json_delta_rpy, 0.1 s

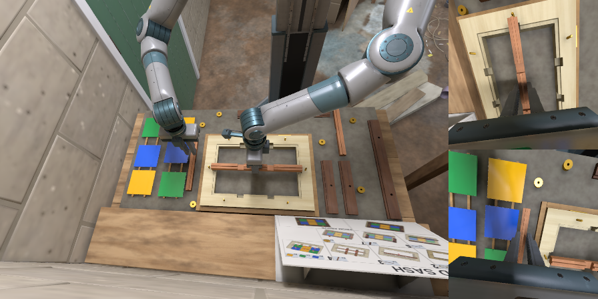R 491 -436 77, 0 0 -100, 0 100 0, 17. L 551 -184 77, 7 -1 -100, -100 0 -7, 21. Base. Camera 880 -162 881, -44 -15 -89, -8 99 -13

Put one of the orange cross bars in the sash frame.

{"right": {"position": {"x": 0.6, "y": -0.6, "z": -5.8}}, "left": {"position": {"x": 0.0, "y": 0.4, "z": -1.9}, "rotation": {"roll": -0.5, "pitch": -0.7, "yaw": 0.0}, "grip": 0.00}}
